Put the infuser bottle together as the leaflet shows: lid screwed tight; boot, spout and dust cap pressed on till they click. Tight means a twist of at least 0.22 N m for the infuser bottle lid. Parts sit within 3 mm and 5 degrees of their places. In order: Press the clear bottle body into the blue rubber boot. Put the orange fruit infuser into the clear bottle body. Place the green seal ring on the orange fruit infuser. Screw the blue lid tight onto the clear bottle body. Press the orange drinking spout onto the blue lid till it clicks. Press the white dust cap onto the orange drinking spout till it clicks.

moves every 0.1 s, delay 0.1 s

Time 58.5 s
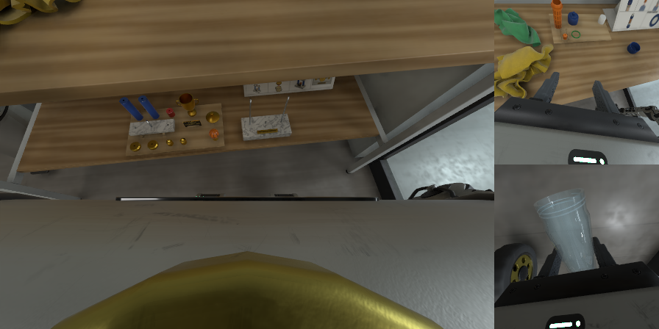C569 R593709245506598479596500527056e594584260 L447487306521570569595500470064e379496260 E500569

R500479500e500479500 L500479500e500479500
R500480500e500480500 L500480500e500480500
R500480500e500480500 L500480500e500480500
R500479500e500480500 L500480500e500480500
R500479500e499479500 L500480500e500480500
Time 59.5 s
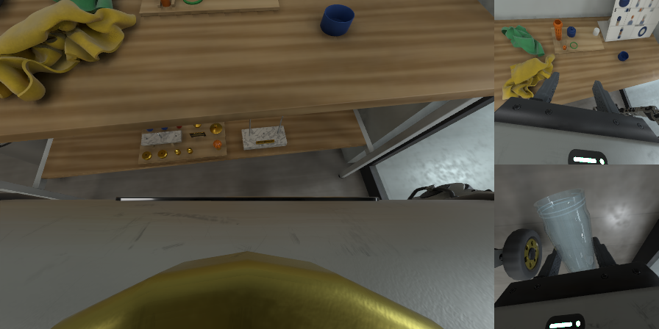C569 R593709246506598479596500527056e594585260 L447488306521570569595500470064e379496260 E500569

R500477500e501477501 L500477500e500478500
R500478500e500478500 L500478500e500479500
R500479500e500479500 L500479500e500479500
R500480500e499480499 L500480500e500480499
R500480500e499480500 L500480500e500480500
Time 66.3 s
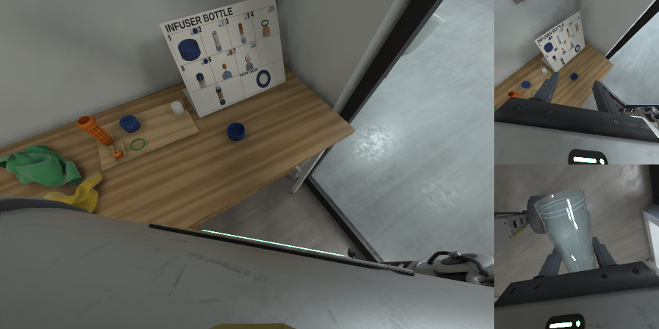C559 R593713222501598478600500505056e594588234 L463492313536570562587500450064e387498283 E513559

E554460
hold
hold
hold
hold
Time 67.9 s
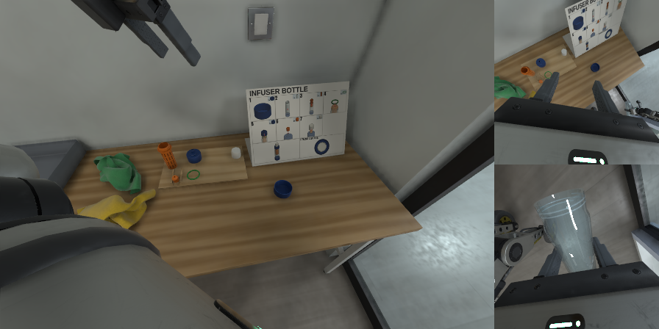C547 R600691217494600493598505482056e612569203 L471525333530583547585500447064e396519306 E530547

R514456535508496496500 L473542524492488505500
R513456535508496495500 L473543523491488504500
R512455535508497495500 L473543523492488503500
R511454535509497494500 L473542523492487503500
R511454534509497494500 L473542523491488503500
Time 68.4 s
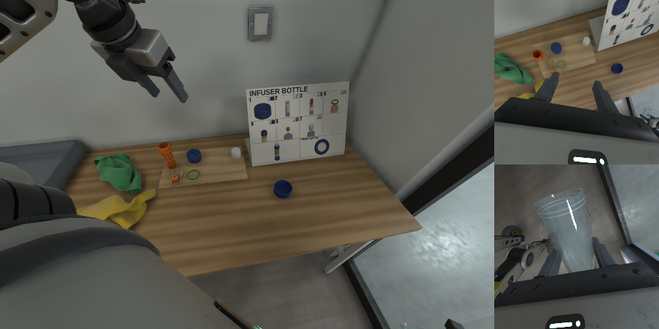C547 R608667235502600507599499489056e619553195 L456548346514591539594500467064e390528299 E530547

R511454534508497495500 L474542523491488503500
R511454534508496495500 L474542523492488502500
R510454534509496495500 L474542523492488501500
R509454535509497494500 L474542523491488501500
R507455536509497494500 L474542523491488501500
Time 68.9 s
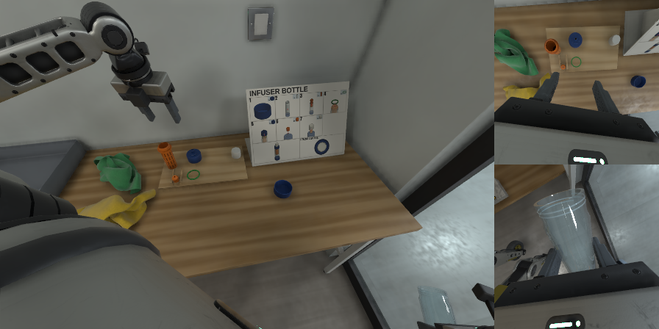C546 R613643254511596524599490494056e621543188 L442571358503597525599500489064e388530296 E530547

R503457538509496494500 L475542523491488501500
R496459541509496494500 L475541523491488500500
R489462544510495495500 L476540523492488499500
R482468544512493499500e504495515 L478538521493489499500
R476474542513490505500 L481534519493490499500
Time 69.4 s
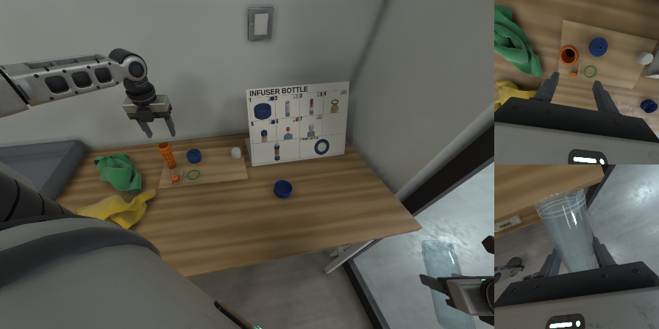C547 R611621275518589541598481499056e622539190 L428593370499600508599500511064e392530303 E530547

R468479542513488508500 L486524514495493499500
R463484542513488508500 L491515509497496499500
R458488540513488508500 L496508505499498500500
R456491540513488508500 L498504503
R455493539513489508500 L499502502500499500500
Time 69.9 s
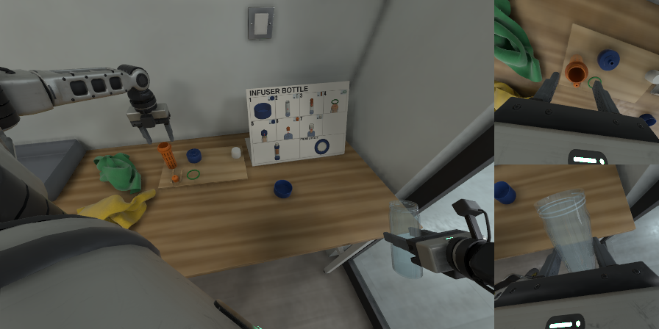C547 R593611297495578563598492517056e623540201 L423603376500600500598500521064e398531310 E530547

R454493539512489507500 L499502501
R454493539512489507500 Le503493503
R453493538512488508500 Le502493503
R454493537512489508500 Le502493503
R455492538513489507500
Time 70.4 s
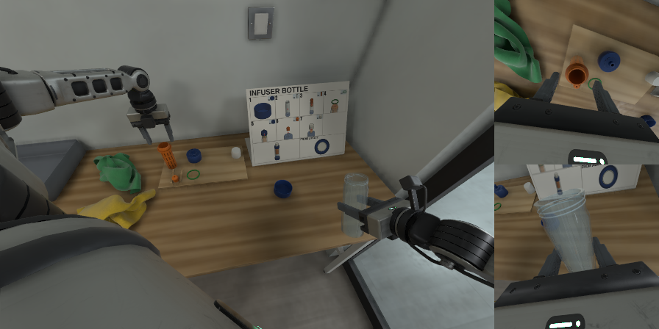C547 R568608318471560575593500537056e620549217 L422604376500600500598500521064e398532310 E530547

R454493538512489507500e491513518 Le502493502
R454493537512489508500e479517536
R454493538512489508500
R455494537512489507500
R457493535512489507500
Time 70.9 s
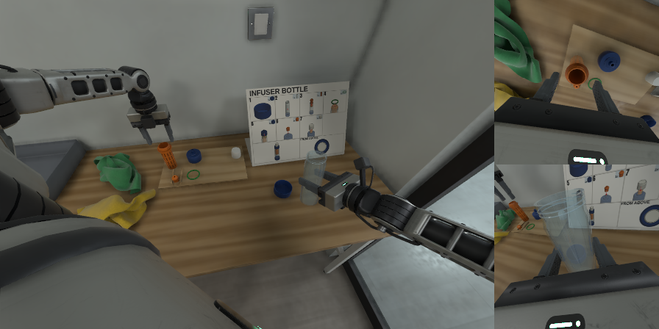C547 R543604338448537577583502555056e610558237 L422604376500600500598500521064e398531310 E530547

R461496531511490506500 L500500500
R474505521507494504500
R489514509
R499512502501500500500
hold
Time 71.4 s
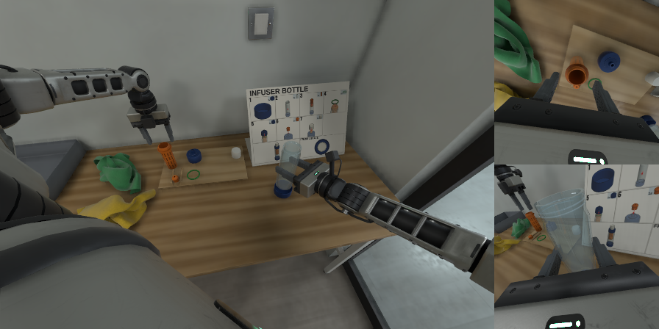C547 R529606349437523574576500565056e596563251 L422604376500600500598500521064e398531310 E530547

hold
hold
R501504500
R502509500500500501500
R501512500e495503502
R500512500
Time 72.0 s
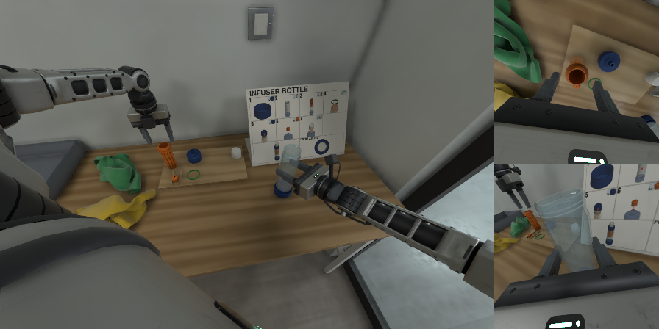C546 R530608350437522574576500565056e595565251 L422604376500600500598500521064e398531310 E530547

R500512500
R500513499
R500512500
R500510500
R500508500
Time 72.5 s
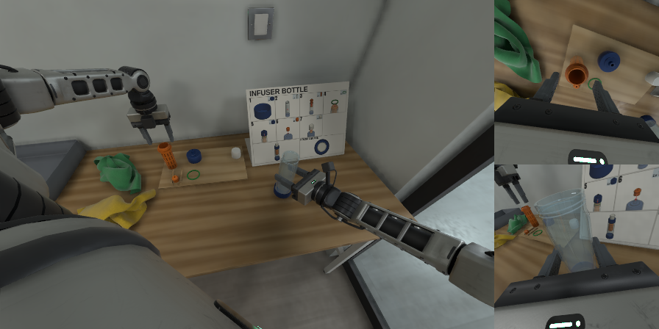C546 R530615350437522574576500565056e592567252 L422604376500600500598500521064e398531310 E530547

R500506500
R500506500
R500507500
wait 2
R500505500
R500502500
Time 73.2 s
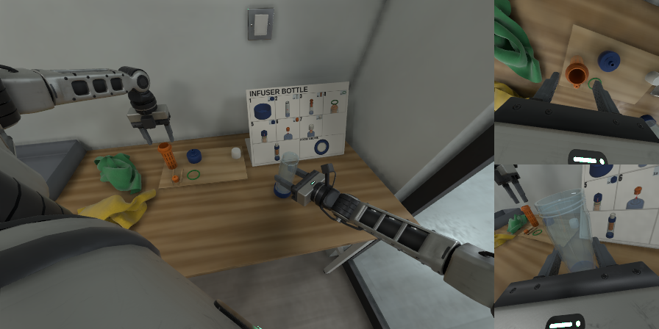C546 R530616350436521574576500565056e591568252 L422604376500600501598500521064e399531311 E530547

R501498499
R501494499
R500493500
hold
hold
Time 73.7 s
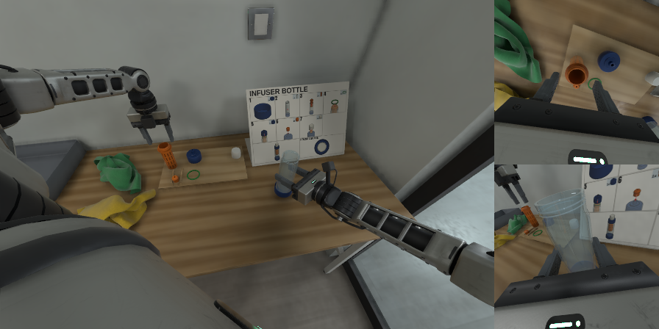C546 R530614350437522574576500565056e592567252 L422604376500600500598500521064e398531311 E530547

hold
R500503500 L500507500
R500506500 L500514500499500500500
R500507500 L500516499
R500505500 L500513499
L501507499
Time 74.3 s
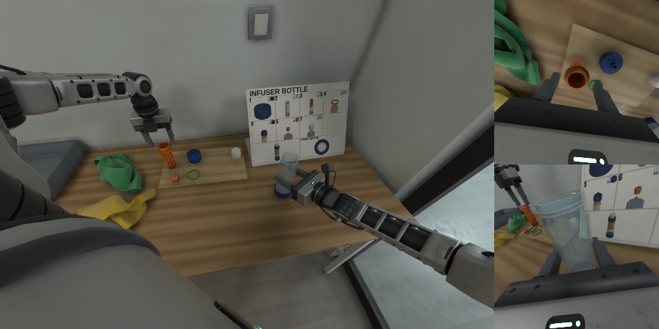C547 R530616350437522574576500565056e591568252 L422609376500600499598500521064e400531312 E530547

L500503500
L500501501
L500500501500500500460
L500500500500500500460
L500500500500500500460
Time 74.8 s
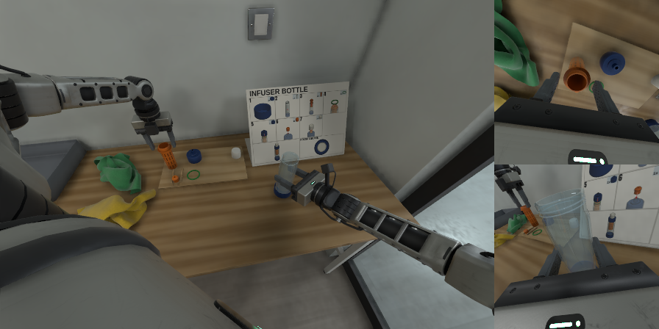C546 R530616350436521574576500565056e591568252 L422611376500600500598500521056e400532312 E530547

L500500500500499500490
L500500501500500500490
L500500501500500500490
hold
hold
